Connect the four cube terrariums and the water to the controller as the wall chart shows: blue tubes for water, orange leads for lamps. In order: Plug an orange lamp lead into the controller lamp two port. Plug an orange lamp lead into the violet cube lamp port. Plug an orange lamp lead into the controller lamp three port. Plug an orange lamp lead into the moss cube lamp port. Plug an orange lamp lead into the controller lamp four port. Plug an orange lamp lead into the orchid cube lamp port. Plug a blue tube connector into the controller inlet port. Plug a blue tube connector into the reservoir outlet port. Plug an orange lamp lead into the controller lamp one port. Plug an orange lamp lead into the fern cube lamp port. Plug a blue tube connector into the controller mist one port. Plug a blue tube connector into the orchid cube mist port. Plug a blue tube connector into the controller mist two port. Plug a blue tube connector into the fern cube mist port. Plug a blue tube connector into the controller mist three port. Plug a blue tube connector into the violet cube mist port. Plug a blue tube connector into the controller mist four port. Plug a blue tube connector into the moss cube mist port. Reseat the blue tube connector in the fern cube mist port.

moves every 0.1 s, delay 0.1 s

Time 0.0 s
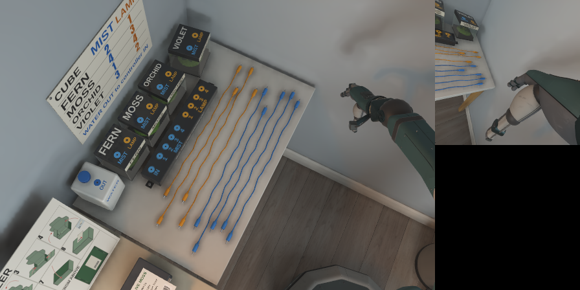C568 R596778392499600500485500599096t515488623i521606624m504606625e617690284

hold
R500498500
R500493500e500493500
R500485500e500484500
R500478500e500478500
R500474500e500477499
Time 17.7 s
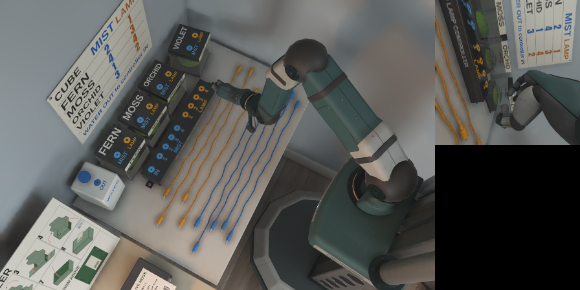C568 R504817434493572569407471521012t517527606i518566607m506543575e545698383

R521524521494498480500
R515531515495498486500
R509530507497499492500
R504522503
R501513500
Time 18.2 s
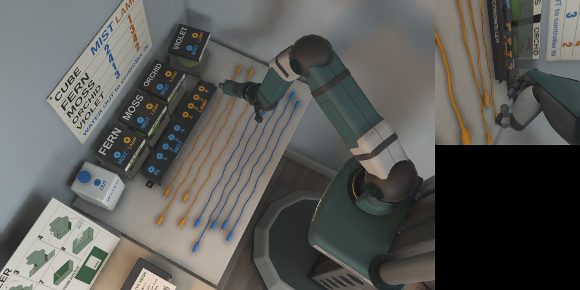C568 R513830442512576563402499520012t517527606i518566607m506543575e549701388

R500506500
R499502500
hold
hold
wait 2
R501504502500501500500
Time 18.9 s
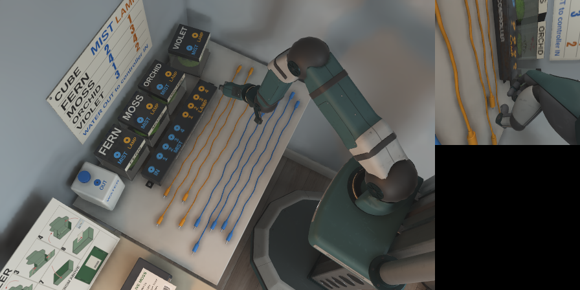C568 R513833442512576563402499520012t517527606i518566607m506543575e548705389

R503509504
R503514505500501500500
R502516505500501500500
R502517503
R501514502
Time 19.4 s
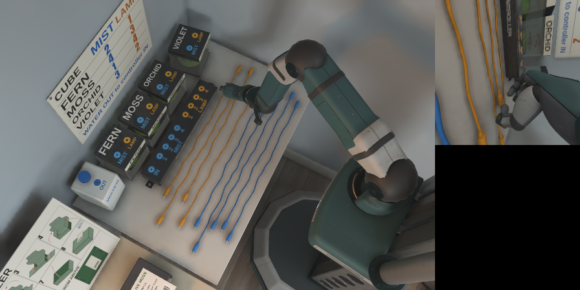C568 R514839444513577563402499522012t517527606i518566607m506543575e548710391

R500511500
R500507500
R500503500
R500502500
hold
Rt502500501
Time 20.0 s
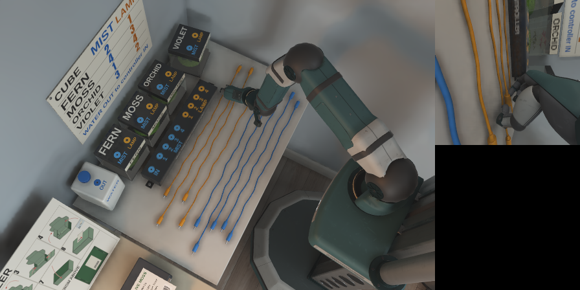C568 R514843444513576563402499522012t516528605i518566607m506543575e548714392

Rt502504501i500496500
hold
R500502500t502504501i501495501
Rt501499500i500495500
Ri500495500
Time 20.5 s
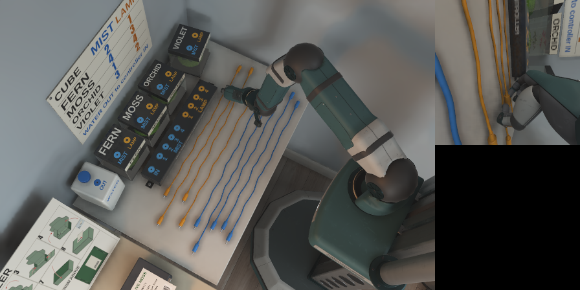C568 R515843444513576563402499522008t516529606i518562608m506543575e548714392

R499503501i500495500
Ri501495500
Ri501495500
Ri500495500
Ri500495500
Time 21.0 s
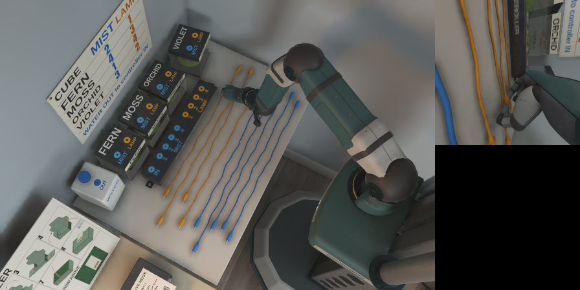C568 R514843444513576563402499522007t516528606i519556608m506543575e548714392

Ri500499500
Rt502506499i501495497m500500498
Rt502512496i502490494m500500497
Rt503516494i503486491m500500497
Rt503515493i503485491m500500497
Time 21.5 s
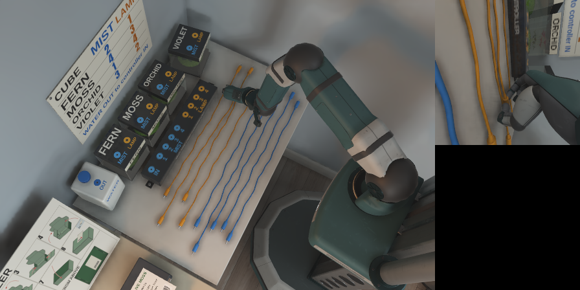C568 R514843444513576563402499522003t516531606i520555608m506543572e548714392

Rt503515492i502484490m500500497
Ri503483489m500500497
Rt503515491m500500497
hold
R500504501i503482489m500500497
hold
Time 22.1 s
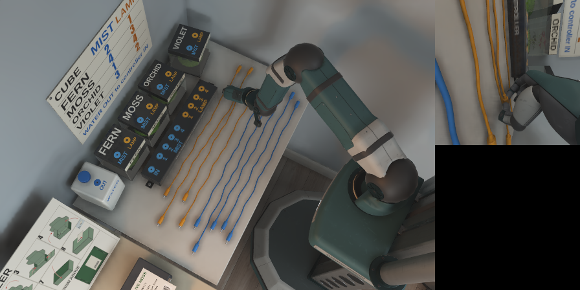C568 R514842444513576563402499522002t516533607i519556609m506543567e548714392

Rt503515491m500500497
hold
hold
Rt504516490m500501499
hold
hold
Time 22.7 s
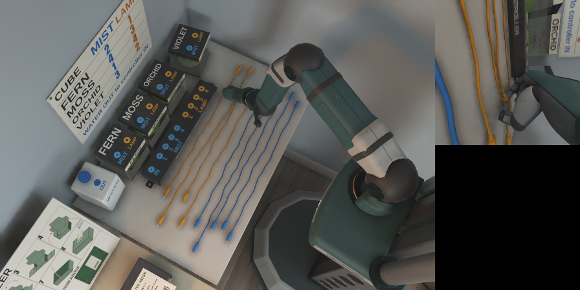C568 R514842444513576563402499522002t516533607i519555609m506543564e548714392

hold
R500491501499501500500
R500477500499501501500
R498462497497504506500
R497456493494508510500t502512492i503485490m500501499
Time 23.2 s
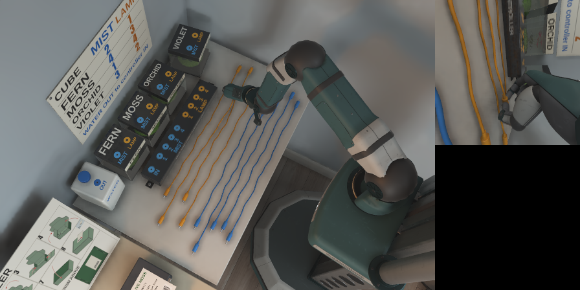C568 R514838444513577562403499523002t517532608i519555609m506544563e549710391

R496462491492511514500t502510493i502487492
R495471491490513516500t502512493i503486491
R495476490489514517500t502513492i503484490
R494478489489514518500i503485491
R492481487489513518500t501508495i502489494
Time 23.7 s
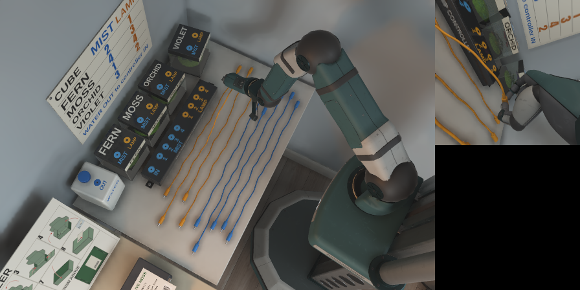C568 R512820439504588547412481543003t517532608i518555609m506545563e552693386

R491485486489512517500t501509494
R489488485489512517500t501508495
R487490484489511518500i501490494
R486492482488511518500t501509494i501489493
R485494482487511518500t501510493i501488492
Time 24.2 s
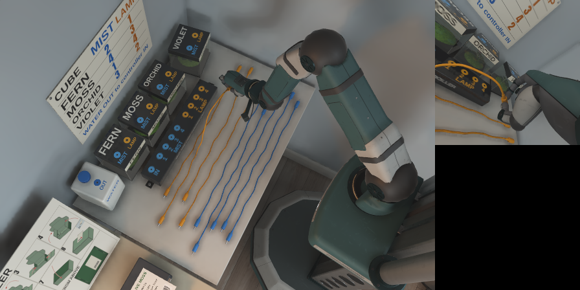C568 R506813430483594529433467567002t517532608i521554610m506545563e551687381

R485494482487510518500t501512493i501486491
R485494481487510518500t501513491i503485490
R484495483487510518500t502515490i504483488
R483498486487510518500t502517489i504482487
R481502491486510517500
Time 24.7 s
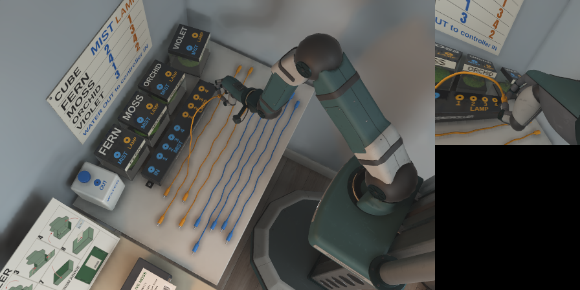C568 R498809420457589512459468585002t517532608i519555610m506545563e548686378

R480505496486510517500
R479507499486510517500
R478509503486510517500
R477512505486510517500
R476516506486509516500
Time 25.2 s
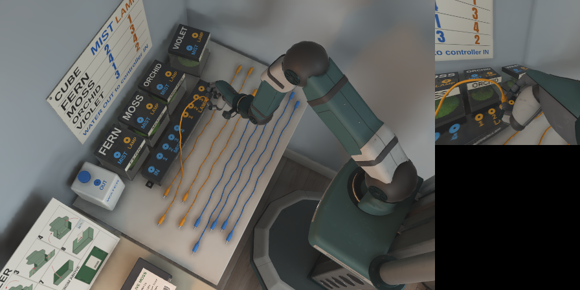C568 R486811418433574501483484597002t517532608i518555610m506545563e542693378

R476522509489507513500
R477526512492505509500
R482523512496503505500
R489516509
R496509505500500500500
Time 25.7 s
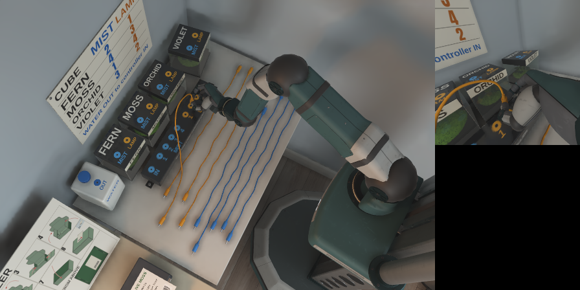C568 R473822422419558497496500600002t517532608i518555610m506545563e536709379

R499505502t501515491i504483489
Rt501510493i503487492
Rt500508495i502490494
hold
hold
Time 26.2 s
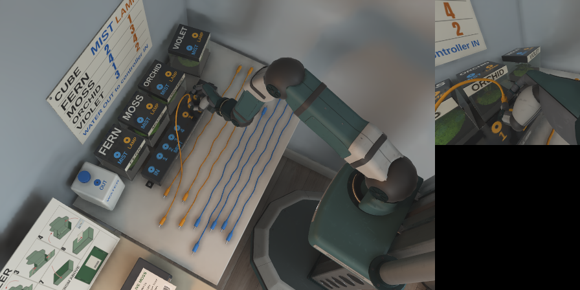C568 R471825423419558497496500600002t517532608i518555610m506545563e536712380

hold
R502505501502498496500
R503509501504497494500
R503509500503498496500
R501506500501499498500
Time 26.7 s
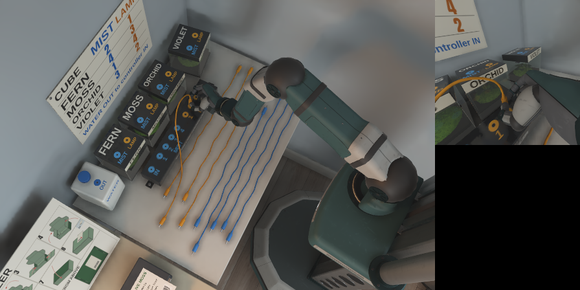C568 R472826423422562497494497600002t517532608i518555610m506545563e536713380

R500504500
R500504500
R500504500
R500504500t501506497i501495497
Rt501507497i501494497
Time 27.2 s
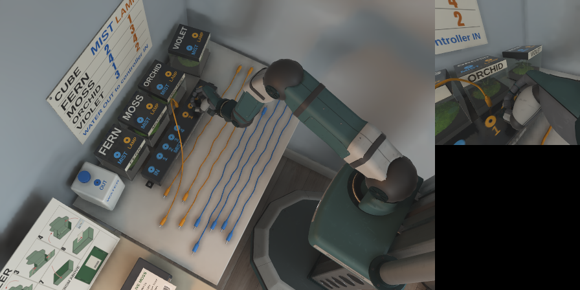C568 R473829423423563497493497600000t517537605i520548606m506545562e535715381

Rt502509495i502492495
Rt502511494i502491494
Rt502513493i502490493
Rt502514492i502489492
Rt502511494i502491494m500501498
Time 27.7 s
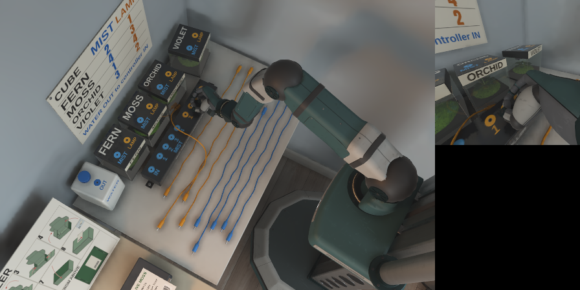C568 R473830423423563497493497600000t517538605i520548606m506545562e535715381

Rt501506497i501495497m500501497
Rt501502499i500500499
Rt500499500i500502500m500500501
Rm500499504
Rm500498505
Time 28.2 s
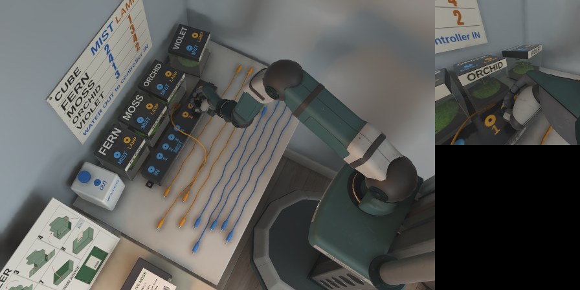C568 R473830423423563497493497600000t517538605i520550607m506546560e535715381

Rt501501499i501499499m500498505
R503491498t501508496i501493496m500499504
R508480495t502513492i502488492m500500501
R511470491504497496500t502513493m500501498
R510466486510491490500t502508496i501493496m500500497
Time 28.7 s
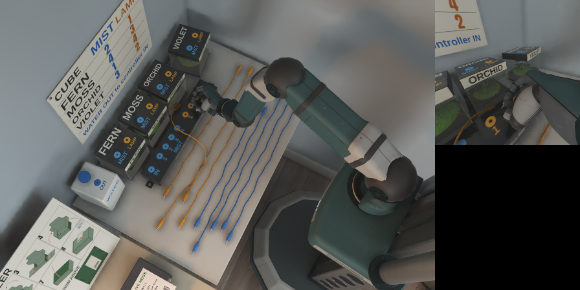C568 R474826423423564497493497600000t517539605i521549606m506544567e536711380

R505473483514487485500t501503498i501498498m500500497
R500485483517484483500t501498500i500502501m500500497
R496494484518482483500m500501499
R495497485518482483500m500500502
R495498484518482483500t500503498i500497498m500500504
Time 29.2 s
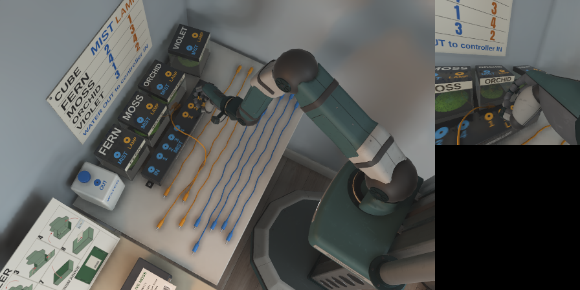C568 R478816415441581500467476591000t518537605i520550607m506545562e538697375

R495498484518481483500t501510495i502492494
R495499484518481483500t502514492i503488491m500500501
R495499484518481484500t501510495i502492495m500500497
R495498484518481485500t501505498i501496498
R495499484518481485500t500501500i500499500
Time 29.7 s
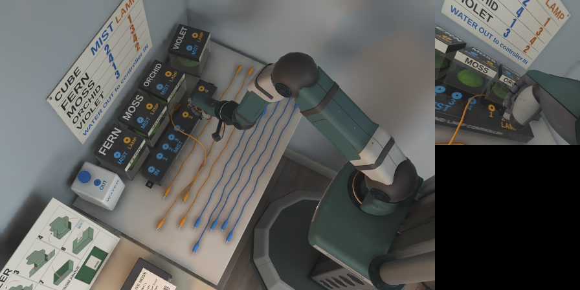C568 R476815408466593515431464563000t518539604i520549605m506544565e537693370

R496499484518481485500t500498500i500502501m500501498
R497500483518481486500t500498500m500500501
R497500483519480486500m500500503
R496500484519480486500t501503498i501497498m500499505
R497500484519480486500t501510495i502491494
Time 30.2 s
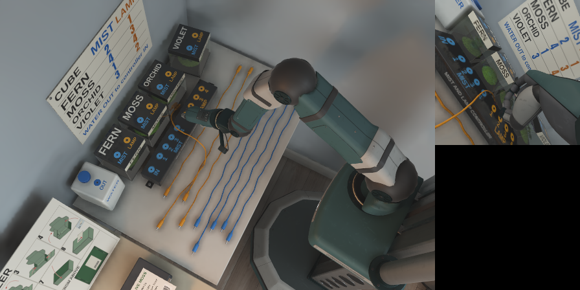C568 R476815400480590538407471522000t518537605i520551607m506545564e535690365

R498500484519480487500t502514493i503488492m500500501
R498500485518481488500t501510495i502491494m500500497
R498501486516483490500t501505498i501495498
R498501489513486492500t500501500i500499500m500500497
R499501492510489494500t500498501i500502501m500501497
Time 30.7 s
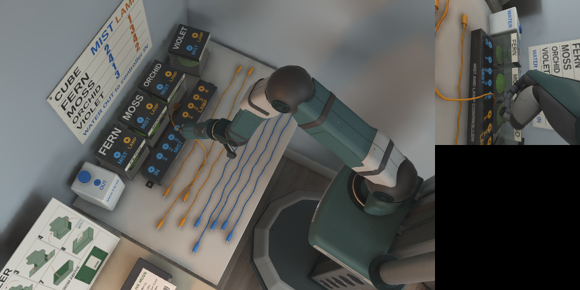C568 R475815393482577561402492482000t518539604i520549606m506544564e533689359

R499500495506494496500m500501500
Rm500500503
Rt501503498i501497498m500499505
R500500500500500500500t501509495i502491495m500499503
Rt502514492i503488492m500500499
